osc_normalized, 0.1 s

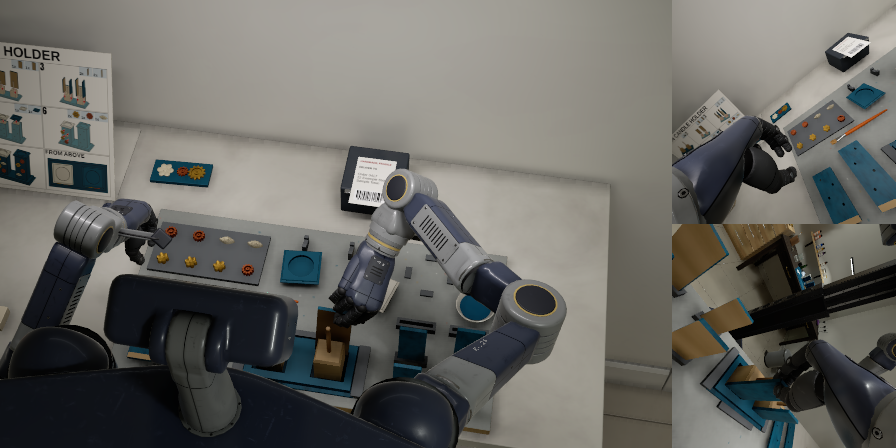R 427 -77 165, -10 48 -87, -100 -5 8, 0, tips 15 37 124, 23 52 126, 4 52 125, -10 40 59, -20 37 55. L 460 272 225, 0 -1 -100, -100 0 0, 22, tips 15 -28 125, 23 -65 125, 6 -65 125, -10 -40 67, -21 -39 60. Base. Camera -419 -241 1621, 57 12 -81, 18 -98 -2

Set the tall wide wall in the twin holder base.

[0.008, -0.011, -0.005, 0.000, 0.000, 0.000, 1.00, 0.000, 0.000, 0.000, 0.000, 0.000, 0.000, 0.000, 0.000, 0.000, 0.000, 0.000, 0.000, 0.000, 0.000, 0.000, 0.000, 0.000, 0.000, 0.000, 0.000, 0.000, 0.54, 0.000, 0.000, 0.000, 0.000, 0.000, 0.000, 0.000, 0.000, 0.000, 0.000, 0.000, 0.000, 0.000, 0.000, 0.000, 0.000, 0.000, 0.000]
